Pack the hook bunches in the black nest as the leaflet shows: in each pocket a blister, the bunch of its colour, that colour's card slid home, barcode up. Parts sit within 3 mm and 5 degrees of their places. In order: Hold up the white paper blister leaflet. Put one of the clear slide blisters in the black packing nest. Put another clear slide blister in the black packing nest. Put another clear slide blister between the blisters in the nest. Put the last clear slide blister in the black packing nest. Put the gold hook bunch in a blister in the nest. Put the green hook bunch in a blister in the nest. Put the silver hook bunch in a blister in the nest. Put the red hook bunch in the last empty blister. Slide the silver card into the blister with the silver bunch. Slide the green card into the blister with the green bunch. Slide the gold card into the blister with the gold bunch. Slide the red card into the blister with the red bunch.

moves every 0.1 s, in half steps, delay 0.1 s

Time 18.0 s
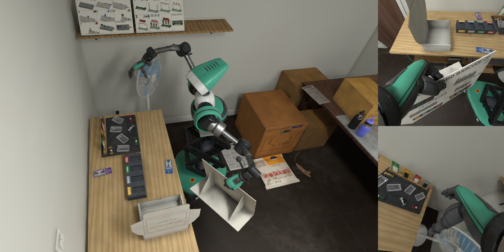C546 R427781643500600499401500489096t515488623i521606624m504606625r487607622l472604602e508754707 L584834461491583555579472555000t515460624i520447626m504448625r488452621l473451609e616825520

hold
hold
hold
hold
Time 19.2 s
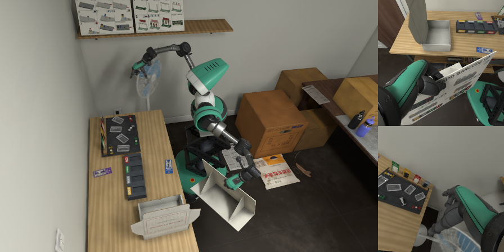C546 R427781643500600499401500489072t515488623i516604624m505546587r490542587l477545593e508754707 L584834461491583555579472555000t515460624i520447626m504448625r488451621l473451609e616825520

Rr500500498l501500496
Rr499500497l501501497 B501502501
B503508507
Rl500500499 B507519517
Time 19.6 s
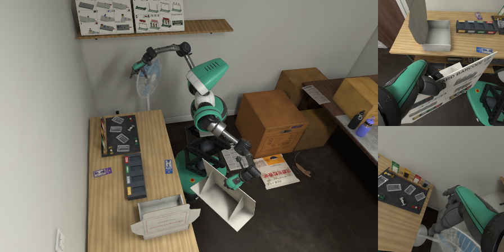C546 R427781643500600499401500489072t515488623i515606624m506544575r490540568l479538561e508754706 L584833461491583555579472555000t515460624i520447626m504448625r487451621l473451609e616825520

Rl500500499 B512531526
Rl500499500 B515542534
Rl500501500 B517550540
B519555545
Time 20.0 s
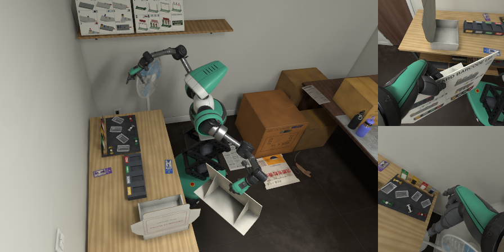C546 R422781620500600499402500482072t515488623i515606624m506544575r490540566l479539559e498754689 L592833451487583554574472561000t515460624i520447626m504448625r487450621l473451609e619825511

B521558549
B521560550
Rl500499500 B520559549
B519555545
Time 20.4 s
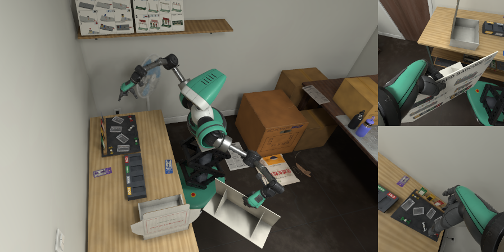C546 R418781573500600499405500468072t515488623i515606624m506544575r490540566l479540560e483754653 L610833430480583552565472571000t515460624i520447626m504448625r487450621l473451609e628825494

B517549540
B514540533
B511530525
B507518516
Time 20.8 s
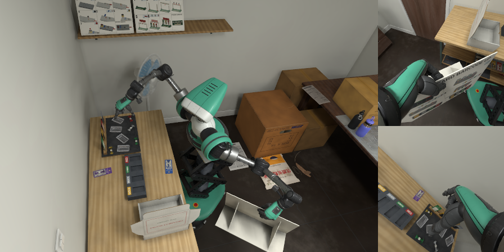C546 R420781532500600500410500456072t515488623i515606624m506544575r490540566l478539560e475754621 L628834414473583549556471578000t515460624i520447626m504448625r487451621l473451609e638825481

B503507507
hold
L498492507t503472486i500520490
hold
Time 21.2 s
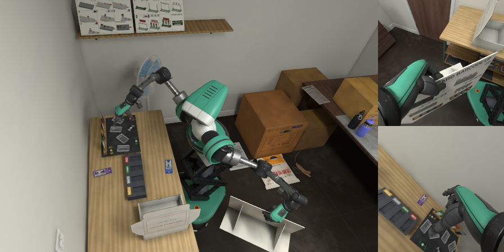C546 R421781524500600499411500454072t515488623i515606624m506544575r490540566l478539560e473754613 L632834412472583548553472580000t515460624i520447626m504448625r487451621l473451609e641825478

hold
hold
hold
hold
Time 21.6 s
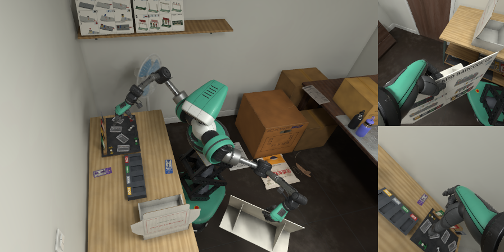C546 R421781524500600499411500454072t515488623i515606624m506544575r490540566l478539560e473754613 L632834411472583548553472580000t515460624i520447626m504448625r487451621l473451609e641825478

E497500
E480502
E450505
E415509
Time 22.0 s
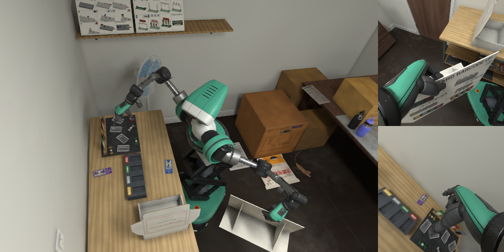C546 R421781525500600499411500454072t515488623i515606624m506544575r490540566l478539560e473754613 L632833412472583548553472580000t515460624i520447625m504448625r487450621l473451609e641825478

E388512
E377513
E384512
E408510
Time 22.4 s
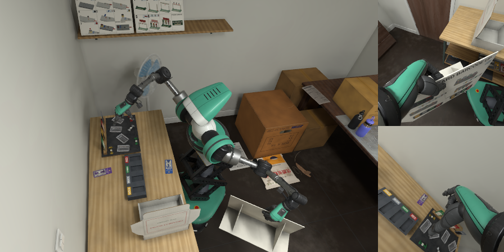C546 R421781525500600499411500454072t515488623i515606624m506544575r490540566l478539560e473754613 L632834412472583548553472580000t515460624i520447625m504448625r487450621l473451609e641825478

E443506
hold
hold
hold
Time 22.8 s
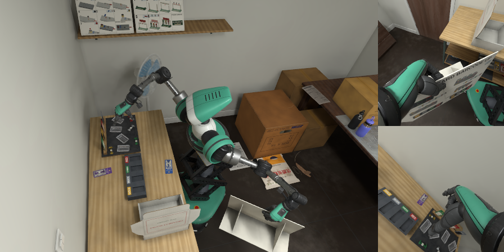C546 R421781524500600499411500454072t515488623i515606624m506544575r490540566l478539560e473754613 L632834412472583548553472580000t515460624i520447625m504448625r487450621l473451609e641825478

hold
hold
hold
hold
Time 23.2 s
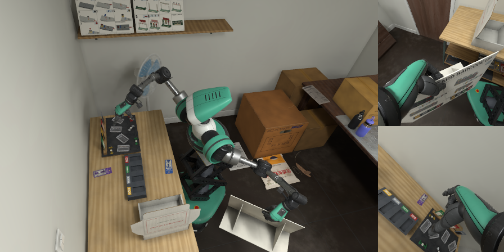C546 R421781525500600499411500454072t515488623i515606624m506544575r490540566l478539560e473754613 L632834412472583548553472580000t515460624i520447625m504448625r487450621l473451609e641825478

R498498508
R489494524500504500500
R480488547500508500500
R473484573498512500500e516504539
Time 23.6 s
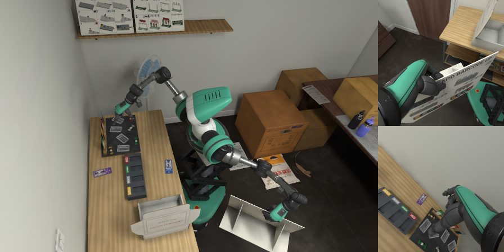C546 R420781526500600499411500454072t515488623i515606624m506544575r490540566l478539560e473755615 L632834412472583548553472580000t515460624i520447625m504448625r487450621l473451609e641825478

R468482599498516500500e524508551
R467484619498518498500e528516559
R470492635496518494500e527526567 Lt502472487
R474502647494518490500e529536573
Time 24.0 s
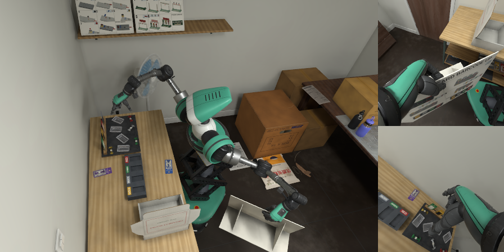C546 R413778546501600497406500465072t515488623i515606624m506544575r490540566l478539560e478757625 L632834412472583548553472580000t515460624i520447625m504448625r487450621l473451609e641825478

R482516653491518488500e531546575
R490534652489514484500e529562575
R498552638487508479500e521576569
R505572616485502475500e514586559
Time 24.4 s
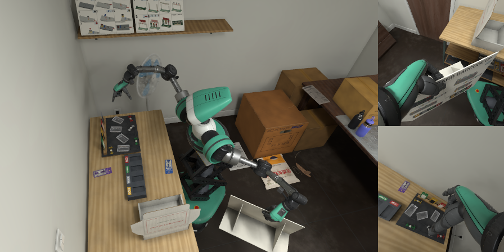C546 R409781578509599489403506477072t515488623i515606624m506544575r490540566l478539560e484768642 L632834412472583548553472580000t514460624i520447625m504448625r487450621l473451609e641825478

R508584590481496475500e508594548
R499584564477490481500e497600534
R484576539474488489500e485598517
R472570511476486495500
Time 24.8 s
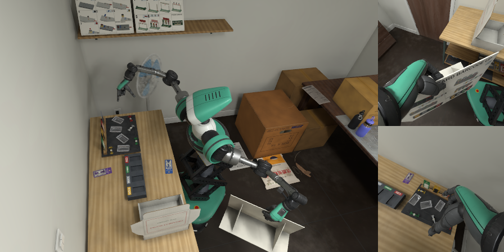C546 R410797598525593474406518472072t515488623i515606624m506544575r490540566l478539560e485789653 L632833412472583548553472580000t514460624i520447625m504448625r487450621l473451609e641825478

R469566481476482497500e461592484
R470562455480478499500e453588470
R473548429482474501500
R478536413486472503500
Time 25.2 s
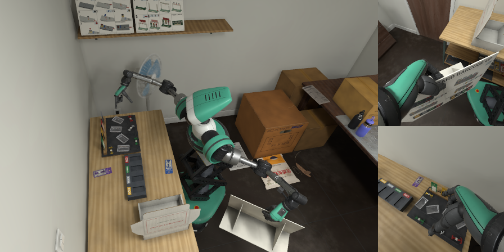C546 R403811595532587462411514457072t515488623i515606624m506544575r490540566l478539560e477809650 L632833412472583548553472580000t514460624i520447625m504448625r487450621l473451609e641825478

R482524401490472506500e446544442
R488512399492472508500e450526442
R494502402494472508500e454516442 Lt502471486i499520491r501503499
R500496408498476508500e460508446
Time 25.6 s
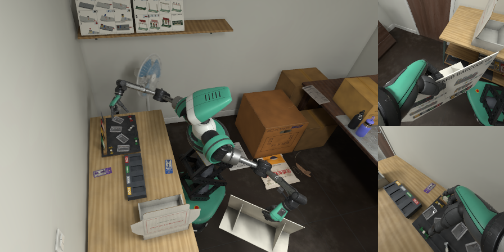C546 R400817577537585462420508440072t515488623i515606624m506544575r490540566l478539560e465819637 L632833412472583548553472580000t514460624i520447625m504448625r487450621l473451609e641825478

R501492420500480510500e468502453
R503490436500482508500e476498461 Li497518492r501504498
R506490452498486506500
R505494468498492504500
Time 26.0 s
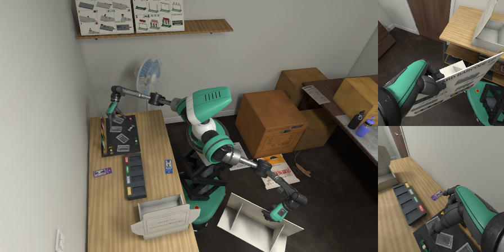C546 R400815557538587468434502425072t515488623i515606624m506544575r490540566l478539560e458820626 L632834412472583548553472580000t515460624i523448626m504448625r487449622l472451609e641825478

R501496484500496504500
hold
hold
Ll501501500
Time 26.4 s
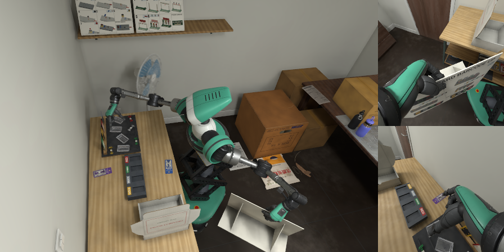C546 R401815552537588470437500422072t515488623i515606624m506544575r490540566l478539560e456820623 L632834412472583548553472580000t515460624i523448626m504448625r488449622l472451609e641825478

hold
R500508506t500505501i500496501
R499528518t500510502i500490502
R497552530t500512501i500488501
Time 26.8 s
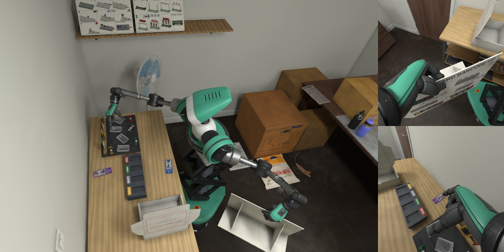C546 R401815553537588469437500423070t515489623i515604624m506544575r490540566l478539560e456820624 L632834412472583548553472580000t515460624i523448626m504448625r488449622l473451609e641825478

R494572542t500511500i500494500
R494588550t500503500i500496500
R494600558t500501500
R494606560500500498500t500504500i500492500m500500499l501500499
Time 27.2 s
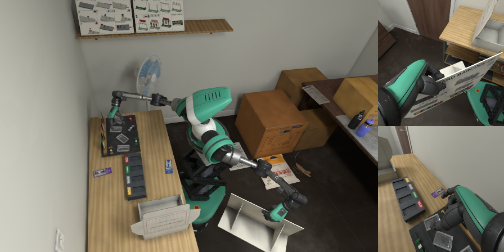C546 R400830561537588469437500423051t515502625i516594625m506544575r490540566l478539560e462825632 L632834412472583548553472580000t515460624i523448626m504448625r488449622l473451609e641825478

R494608560t500501500i500499500m500499500l501500500e537512536 Lt503471486i497519491l501502499
R494602556t500503500i500497500
R494590546500500500500t499500500i500502500
R497576532t500501500 Li500520490
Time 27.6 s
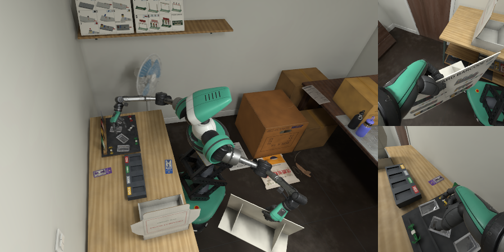C546 R398853573538587469437500423048t515503625i516589626m506543574r490540566l479539560e470828639 L632833412472583548553472580000t515460624i519447626m504448625r488450621l473452609e641825478

R499558520 Li500521490l499500500
R500538510
hold
R500502502 Li498519491
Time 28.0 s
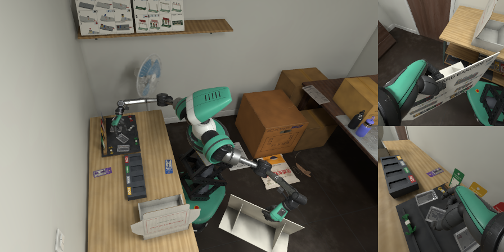C546 R397866578538587469436500423047t515504625i516590626m506543575r490540566l479539560e472831640 L632833412472583548553472580000t515460624i522448626m504448625r488450621l473452609e641825478

hold
hold
R498500500
hold
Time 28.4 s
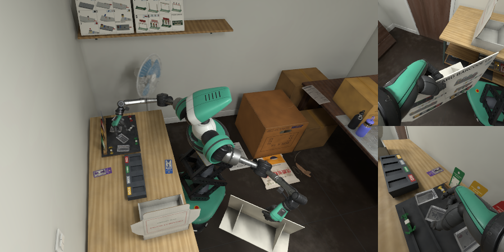C546 R398867579538587469436500423047t515504625i516590626m506543575r490540566l479539560e472831640 L632834412472583548553472580000t515460624i520447626m504448625r488450621l472452609e641825478

R500500500 Li500520490
hold
R498512500498500500500
R492540500496498498500
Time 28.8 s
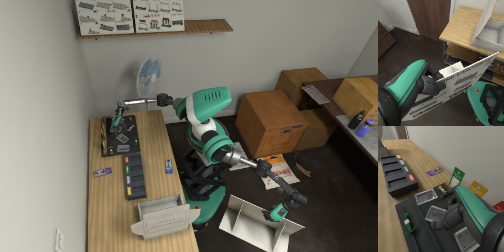C546 R397867578538587469436500423047t515504625i516590626m506543575r490540566l479539560e472831640 L632834412472583548553472580000t515460624i520448626m504448625r488450621l472452609e641825478

R490556502
R494550502498500498500
R498538500
R500530500
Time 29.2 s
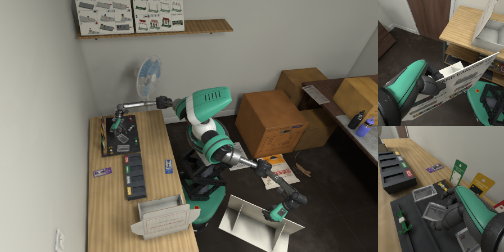C546 R396876579539586468437499422047t515504625i516590626m506543575r490540566l479539560e471836636 L632834412472583548553472580000t515460624i520448626m504448625r488450621l472452609e641825478

R500522500
R500514500
R500508500
hold
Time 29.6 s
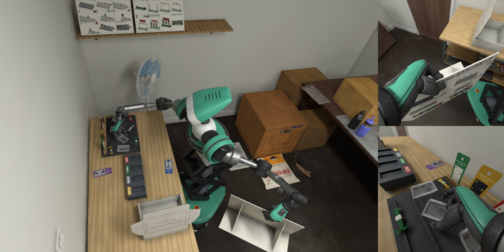C546 R396881578539586467437499422047t515504625i516590626m506543575r490540566l479539560e471838635 L632834412472583548553472580000t515460624i520448626m504448625r488450621l472452609e641825478

hold
Rt500501500i500498500
Rt500504500i500495500
Lt504471486r500502499
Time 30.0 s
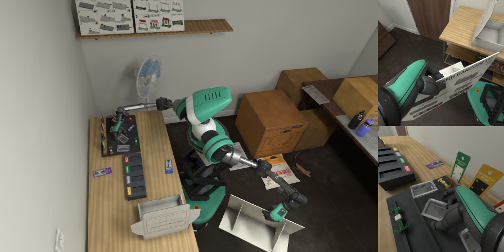C546 R396882578539586467437499422047t515504625i516590625m506543575r490540566l479539560e471838635 L632834412472583548553472580000t515460624i520448626m504448625r488450621l472452609e641825478

Rt500504500i500495500
Rt500503500i500495500
Rt500503500i500495500
Rt500503500i500495500
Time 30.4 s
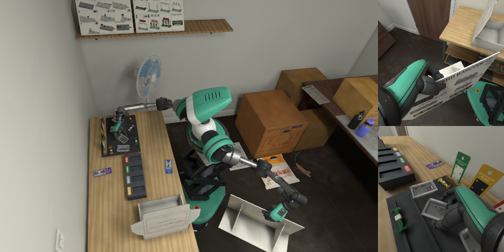C546 R396882578539586467437499422040t515508625i516584625m506543575r490540566l479539560e471838635 L632834412472583548553472580000t515460624i520448626m504448625r487450621l472452609e641825478

Rt500499500i500499500
Rt500502500i500498500m500500499r500500499l500501499
Rm500500498r500501498l500501498
Rt500503500i500498500m500500497
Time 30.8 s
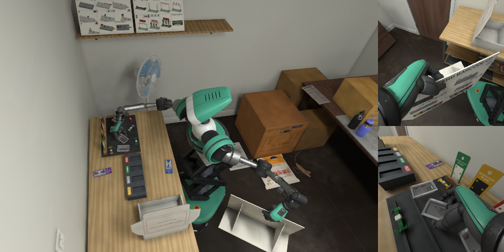C546 R396882578539586467437499422037t515509625i515581626m506543574r490540565l479539559e471838635 L632834412472583548553472580000t515460624i520448626m504448625r487450621l472452609e641825478

Ri500497500r500501498l500500498
Rm500500498
R500498500t500503500
R502478496500496500500r500500499
R506456488500492500500
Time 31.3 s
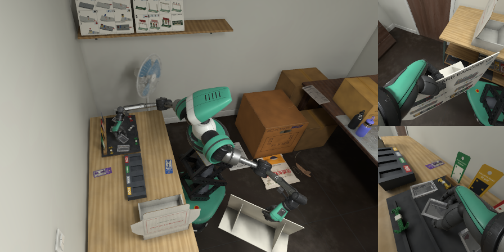C546 R396882578539586467437499422037t515510625i515580626m506543571r490541563l478540557e471838635 L632834412472583548553472580000t515460624i520448626m504448625r487450621l472452609e641825478

R518448463500486500500i500497500
R535454431500476500500e486492489
R548460406500466500500
R553464392500462500500
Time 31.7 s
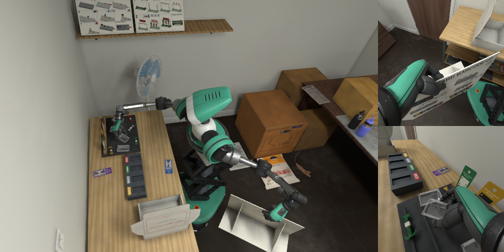C546 R400872570542586472446499416036t515510625i515580626m506543571r490541562l478539557e469836634 L632833412472583548553472580000t515460624i520448626m504448625r487450621l472452609e641825478

R555468386500458500500
R557470386500456500500
R559470384498456500500t501504500
R559470384498456500500
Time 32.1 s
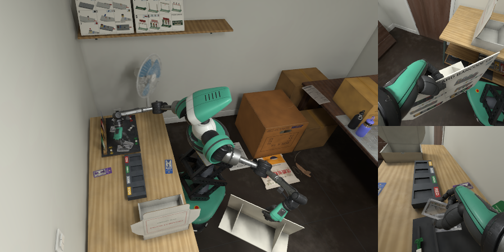C546 R411866550548587485471500404036t515510625i515579626m506543571r490541562l478539557e462838622 L632834412472583548553472580000t515460624i520448626m504448625r487450621l472452609e641825478

R557472386500458500500
R557472390500460500500e472490407
R552480400500466500500e480488413
R546488414500474500500e489490423
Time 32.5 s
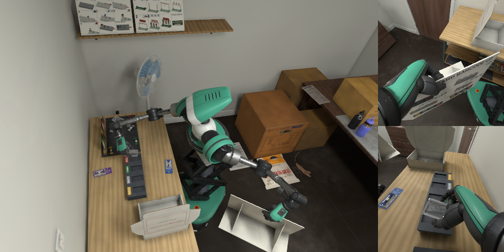C546 R426859523550587503507500400035t515511625i515579626m506543571r490541562l478539557e456838601 L632834412472583548553472580000t515460624i520448626m504448625r487450621l472452609e641825478

R535502437500484500500
R522514461498490500500
R511514480
hold
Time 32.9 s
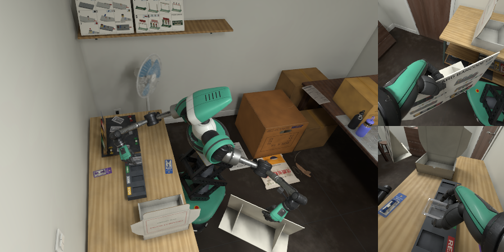C546 R434859508549586511522500402035t516511625i515579626m506543571r490541562l478539557e455837589 L632834412472583548553472580000t515460624i520448626m504448625r487450621l472452609e641825478

hold
Rt499502500i500497500
hold
hold
